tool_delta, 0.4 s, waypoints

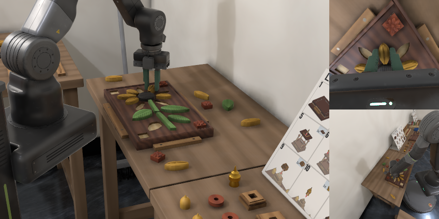R -41 636 1492, 0 100 0, 96 0 -28, 24. Camera 679, 0 44 90, 100 0 0

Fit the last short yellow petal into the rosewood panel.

R500500503500500500514
